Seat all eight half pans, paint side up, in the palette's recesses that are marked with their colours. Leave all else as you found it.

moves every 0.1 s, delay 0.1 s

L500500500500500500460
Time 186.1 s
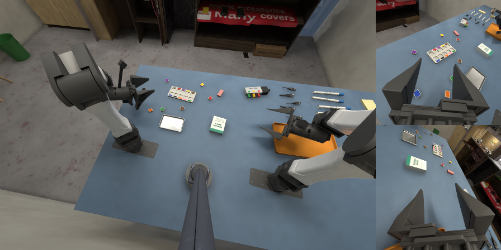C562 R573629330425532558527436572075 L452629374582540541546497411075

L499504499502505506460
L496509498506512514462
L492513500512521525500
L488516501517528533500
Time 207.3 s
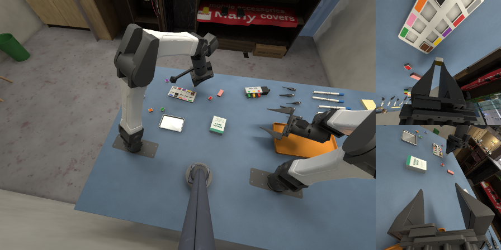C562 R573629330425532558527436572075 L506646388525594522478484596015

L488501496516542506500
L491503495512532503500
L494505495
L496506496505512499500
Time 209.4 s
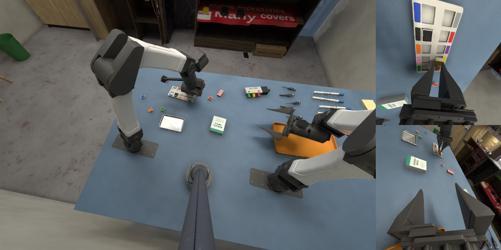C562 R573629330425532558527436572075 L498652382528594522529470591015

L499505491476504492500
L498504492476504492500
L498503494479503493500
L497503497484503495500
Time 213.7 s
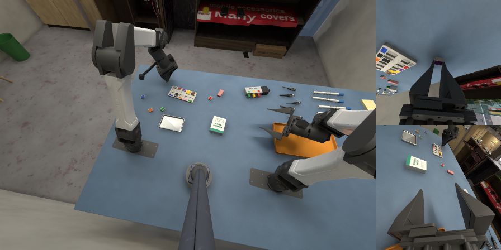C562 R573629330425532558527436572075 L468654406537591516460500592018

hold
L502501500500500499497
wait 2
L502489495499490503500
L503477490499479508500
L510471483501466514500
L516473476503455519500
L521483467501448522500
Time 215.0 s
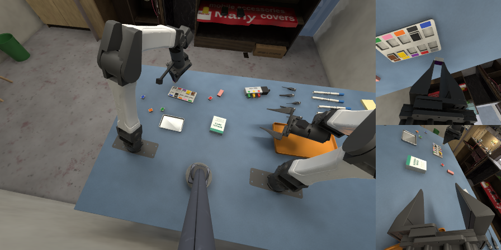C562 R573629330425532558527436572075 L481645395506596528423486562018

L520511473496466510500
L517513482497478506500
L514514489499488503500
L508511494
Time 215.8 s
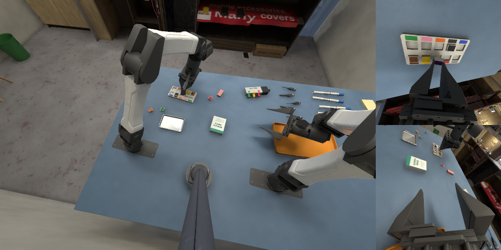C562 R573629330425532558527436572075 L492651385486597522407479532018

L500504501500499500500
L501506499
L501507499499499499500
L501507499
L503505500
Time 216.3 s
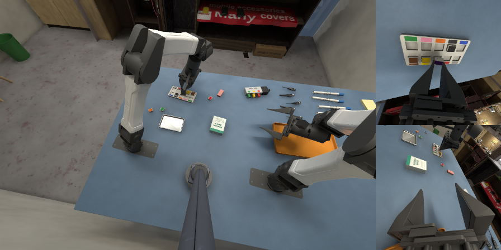C562 R573629330425532558527436572075 L492652385486597522407479531018

L504503500499500500500
L505502501
L506501503
L507501505501500496500
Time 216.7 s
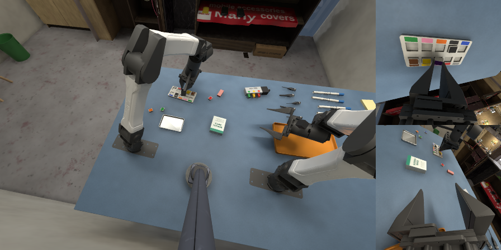C562 R573629330425532558527436572075 L492652386486597522407479532018

L508502507504501492500
L509502508507501487500
L511500509510502483500
L511499509511502481500
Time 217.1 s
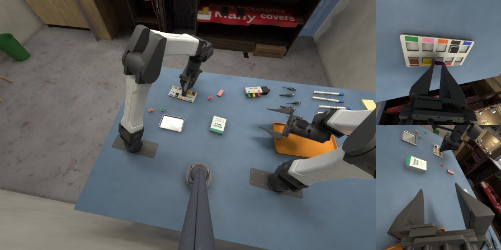C562 R573629330425532558527436572075 L493653386489597523407482531018

L510498508512502480500
L509498507512502480500
L507498505511502482500
L504498503509502485500
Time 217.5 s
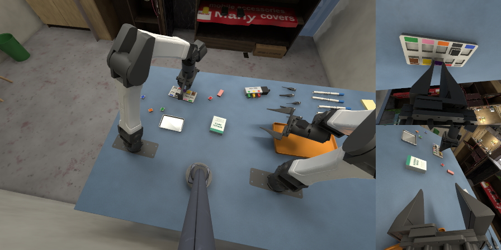C562 R573629330425532558527436572075 L492653386503595531405493530018

L502499501506502489500
L501500500
L500500499501501497500
hold
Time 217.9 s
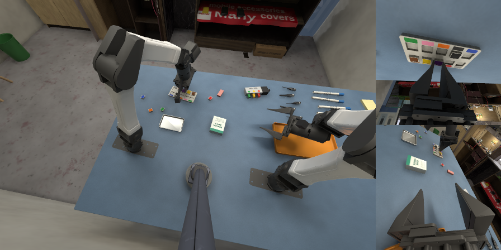C562 R573629330425532558527436572075 L492653386514592538405502530018

hold
L500500499500501500505
hold
hold
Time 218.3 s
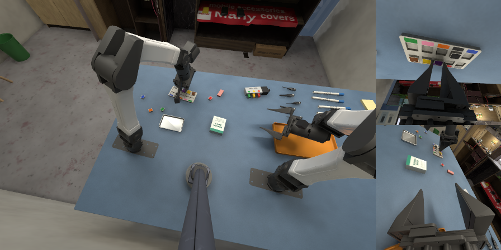C562 R573629330425532558527436572075 L492653386515591538405503531023

hold
L500498498499501500500
L502489493498503501500
L509479487496508502500
L530474482497518501500
L553477477498528500500
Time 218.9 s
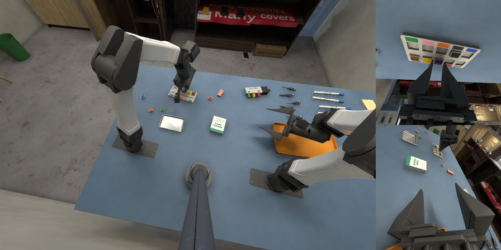C562 R573629330425532558527436572075 L493651385515591538405503532023

L566487472498535500500
L568498472498537500507
L563504476499532499500
L556508482500526498500
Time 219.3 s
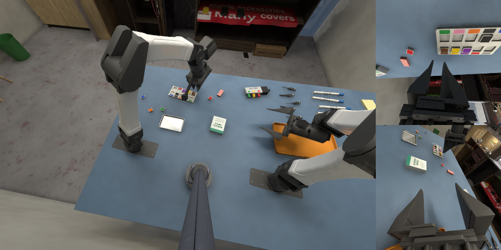C562 R573629330425532558527436572075 L511644380526591532418503557027

L544511487
L532512492500509498500
L520509496
L510505498499501499500
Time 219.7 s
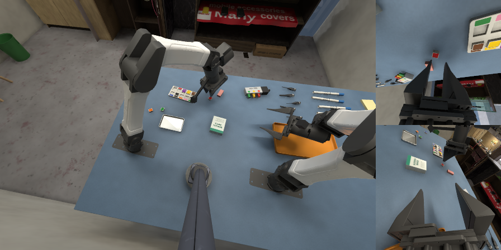C562 R573629330425532558527436572075 L526647374533591526431504573030

hold
hold
hold
L502501499
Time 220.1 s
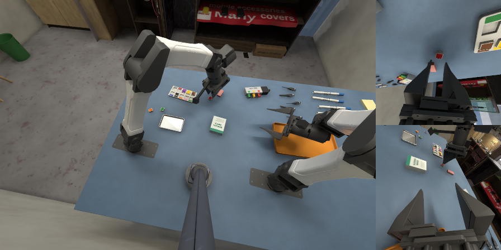C562 R573629330425532558527436572075 L528648374534591525432505574030

L502502500
L502506502501499499500
L501510504502498499500
L501513504
L501513503
L501511503501499500500
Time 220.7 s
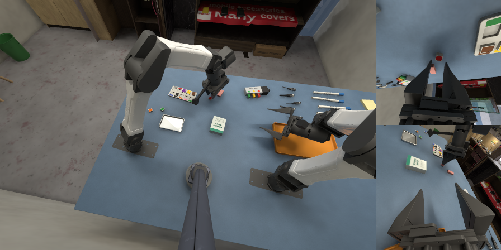C562 R573629330425532558527436572075 L528650374533591526432504573030

L501509502
hold
hold
hold
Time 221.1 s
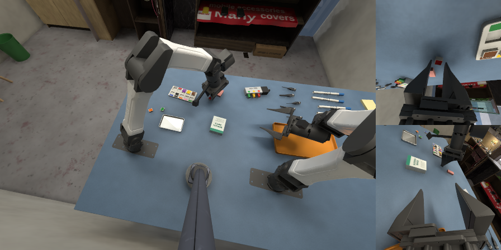C562 R573629330425532558527436572075 L528653374533591526432504573030

L500502502501499500483
hold
hold
L500502501500499500497
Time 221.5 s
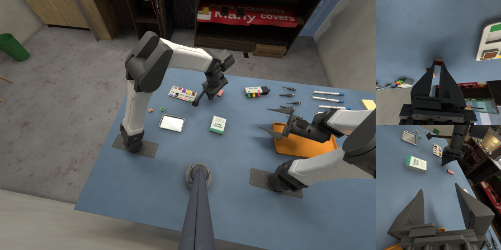C562 R573629330425532558527436572075 L528653374533591526432504573015

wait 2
L488490498499508504500
L476480497499518508500
L461473502501530511500
L449473507504541514500
L441482512508550516500
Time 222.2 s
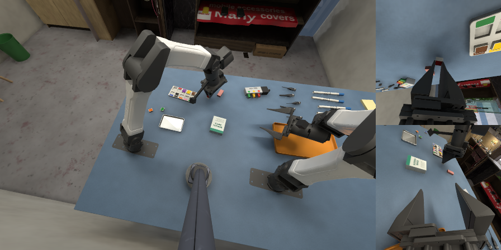C562 R573629330425532558527436572075 L524649375533591524438501579015

L439489517513556517500
L442494520516558516500
L448496524519558513500
L455499524519553510500
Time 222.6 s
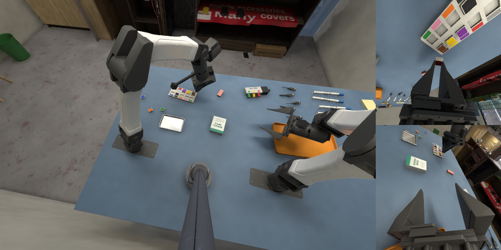C562 R573629330425532558527436572075 L507644380529594520476487596015

L462501523518547508500
L470504520516538505500
L476506517513528502500
L482508512509517500500
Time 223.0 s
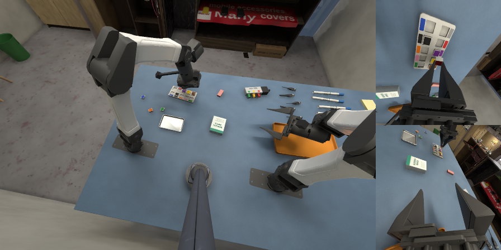C562 R573629330425532558527436572075 L491645385527594521519473594015

L488509509505509499500
L494506506503504499500
L498503504501502499500
hold
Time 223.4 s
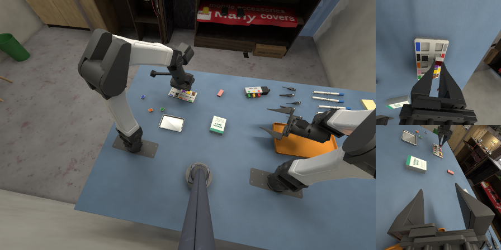C562 R573629330425532558527436572075 L485649387528593523531469590015

hold
hold
L502504501
L502508501499500499500
L502510501
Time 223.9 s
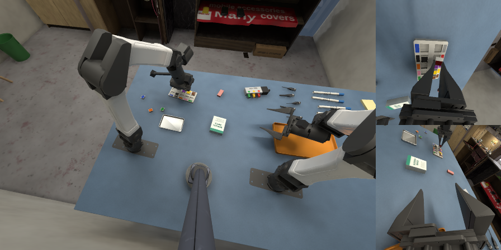C562 R573629330425532558527436572075 L485649387528593523531469590015

L503509501500500499500
L503504500501500499500
L503500498502499500500
L503499498
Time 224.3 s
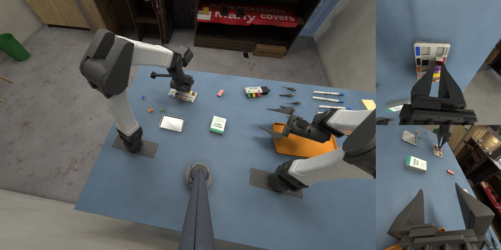C562 R573629330425532558527436572075 L485652387528594522531470590015

L503499497501498499500
L503502494496500498500
L502505491490502497500
L501506489484503495500
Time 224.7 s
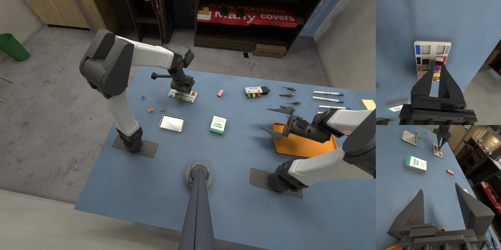C562 R573629330425532558527436572075 L486652386528593522531469590015

L500507488478504493500
L499505489476504492500
L499504491476503492500
L498503493479503493500
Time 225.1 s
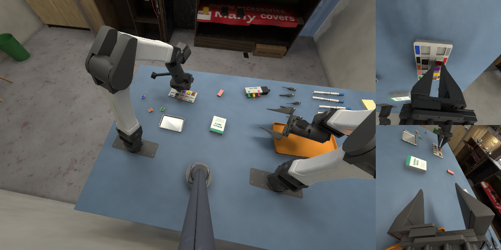C562 R573629330425532558527436572075 L485653387534594507530482594015

L497502496483502495500
L498501498
L498501500494501499500
hold
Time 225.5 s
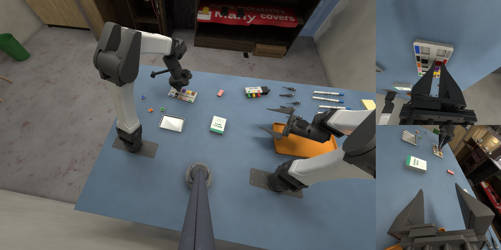C562 R573629330425532558527436572075 L485653388539592493530494595015

hold
L500501499499501500508
hold
L498499497
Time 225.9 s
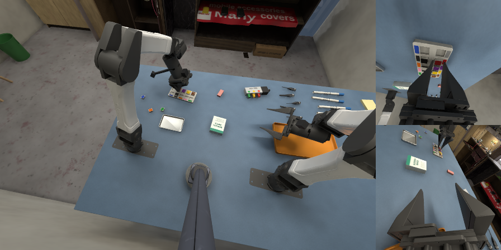C562 R573629330425532558527436572075 L485653388539592493530495595023

L493488489498501501500
L485476479497502503500
L473472462498503504500
L463477446498505505500
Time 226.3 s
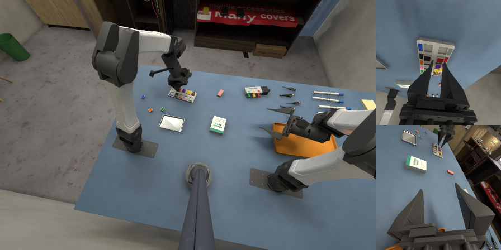C562 R573629330425532558527436572075 L483649386539592493530495595023

L455489434498506505500
L455499434498506505510
L462506444
L471510457
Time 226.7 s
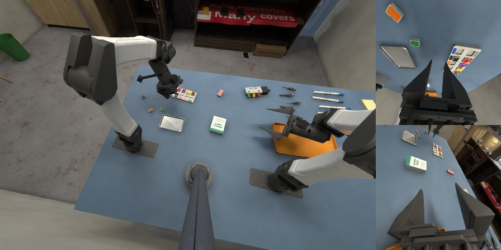C562 R573629330425532558527436572075 L471645368536593490534497594033

L480512473502502501500
L488511485
L493508495
L497505501503501500500
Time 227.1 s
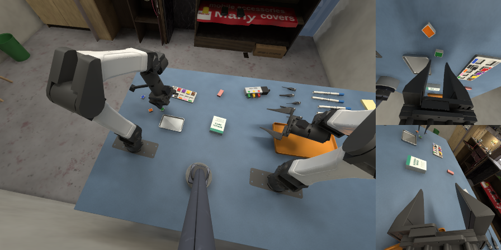C562 R573629330425532558527436572075 L465648357534593488535499594033

hold
hold
hold
hold
L500506504502500500500
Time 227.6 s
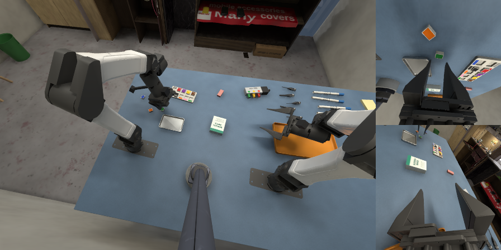C562 R573629330425532558527436572075 L465649357534593489536498593033

L501511505502499499500
L501514505501499499500
L501514504
L501511503500499500500
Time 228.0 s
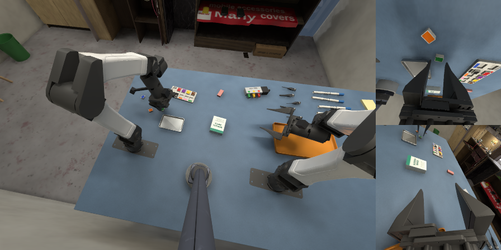C562 R573629330425532558527436572075 L464652357534593489535498594033

L501508501
L501505501
L500503501500499500500
hold
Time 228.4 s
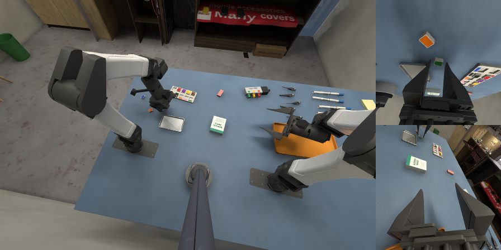C562 R573629330425532558527436572075 L464654357534593489535498594033

L500501501500499500483
hold
hold
hold
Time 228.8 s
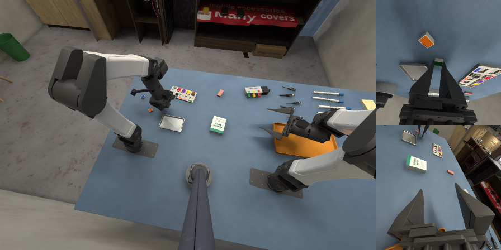C562 R573629330425532558527436572075 L464655358534593489535498594018

hold
L500501500500499500497
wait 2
L500491498498491503500
L502482497496482506500
L511475504496470507500
L521476512495459508500
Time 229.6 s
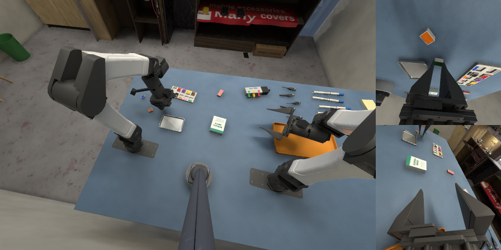C562 R573629330425532558527436572075 L466652358534594491530499596018

L529481515493449509500
L534487515490442509500
L535491513488437509500
L535495510485435509500
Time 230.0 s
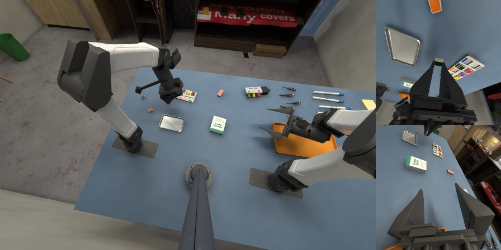C562 R573629330425532558527436572075 L475646362529596497491506599018

L536497510484434507500
L537499510482435505500
L539500511482438502500
L541501512483442499500
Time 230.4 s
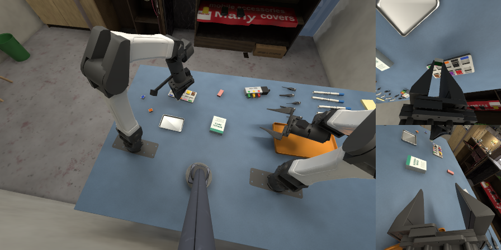C562 R573629330425532558527436572075 L486645367525597499439516578018

L539503512485449498500
L535504512487457497500
L530506511490467496500
L525507511493476496500
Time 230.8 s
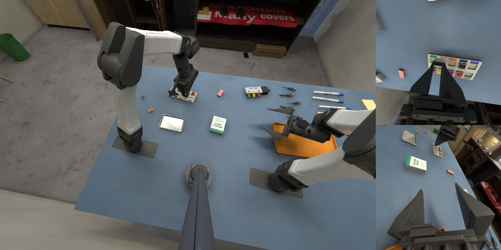C562 R573629330425532558527436572075 L496646371526597498412525540018

L520508508496485497500
L516509507498492498500
L511507504
L506505502500499499500
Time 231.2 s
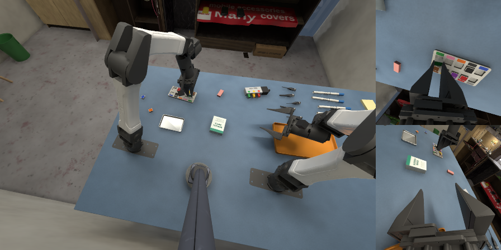C562 R573629330425532558527436572075 L501649373528596498407527525018

L504502500
hold
hold
hold
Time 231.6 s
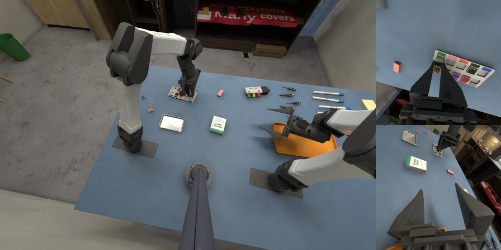C562 R573629330425532558527436572075 L502650373528596498407528525018

L500504500
L499507499500499501500
L498508499
L499508500
L498506503500500500500
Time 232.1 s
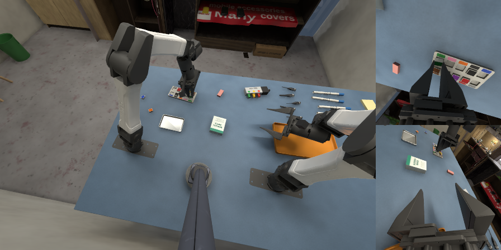C562 R573629330425532558527436572075 L502651373528596498407527525018

L497503505
L497502506500501500500
L498501507
L500502509505500501500
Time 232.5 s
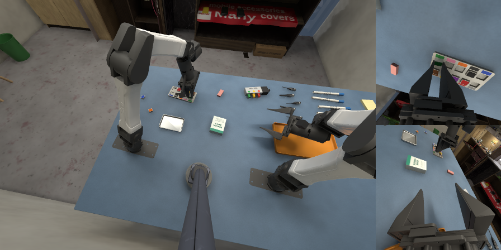C562 R573629330425532558527436572075 L501652374528596498407527524018

L501503510510498503500
L502503510516497505500
L501503511522496507500
L501503510525496508500
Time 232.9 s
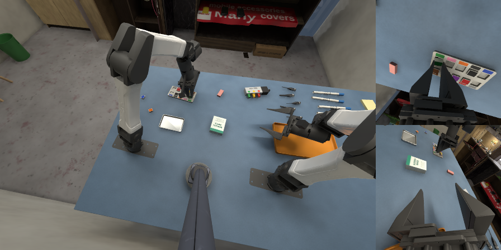C562 R573629330425532558527436572075 L501652374527596502407525526018

L501503508525496508500
L501503506521496507500
L501502503517497505500
L501502501510498503500
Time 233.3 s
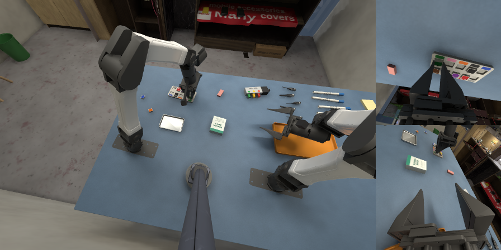C562 R573629330425532558527436572075 L502653374520596522405513529018

L501502499
L501502499502499500500
L501502499500499500500
hold
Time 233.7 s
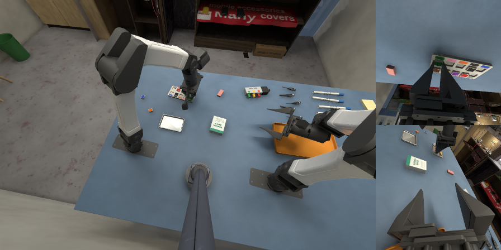C562 R573629330425532558527436572075 L502653373517594530405508530018

hold
L500501499499499500505
hold
L498499498
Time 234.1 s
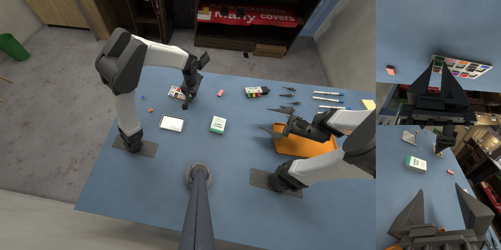C562 R573629330425532558527436572075 L502653373517594530405508530023

L488488494499495502500
L473477488498490504500
L451471482499478504500
L429475477499466504500
